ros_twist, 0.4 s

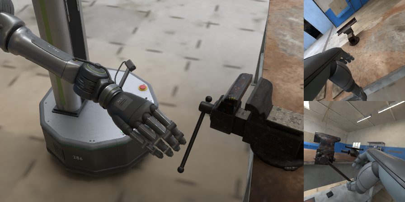R 521 -695 862, 73 -8 -67, 49 -62 61, 55, tips 18 19 148, 25 92 149, 5 92 149, -15 93 145, -33 95 130. L 729 265 995, 0 0 -100, -100 0 0, 114, tips 18 13 147, 25 -124 148, 5 -124 149, -15 -125 145, -33 -123 122. Camera 645 -1293 1521, -21 72 -66, 96 27 -1

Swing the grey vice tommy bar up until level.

right_twist: {linear: {x: 0.061, y: -0.013, z: -0.081}, angular: {x: 0.00, y: 0.00, z: 0.00}}
right_gripper: {position: 0.041}
right_thumb: {thumb_x: 0.000, thumb_y: 0.017, thumb_z: 0.001}
right_index: {index_x: 0.000, index_y: -0.021, index_z: 0.000}
right_middle: {middle_x: 0.000, middle_y: -0.018, middle_z: 0.001}
right_ring: {ring_x: 0.000, ring_y: -0.020, ring_z: 0.000}
right_little: {little_x: 0.000, little_y: -0.021, little_z: 0.000}
left_twist: {linear: {x: 0.000, y: 0.000, z: 0.000}, angular: {x: 0.00, y: 0.00, z: 0.00}}
left_gripper: {position: 0.114}
left_thumb: {thumb_x: 0.000, thumb_y: 0.000, thumb_z: 0.000}
left_index: {index_x: 0.000, index_y: 0.000, index_z: 0.000}
left_middle: {middle_x: 0.000, middle_y: 0.000, middle_z: 0.000}
left_ring: {ring_x: 0.000, ring_y: 0.000, ring_z: 0.000}
left_little: {little_x: 0.000, little_y: 0.000, little_z: 0.000}
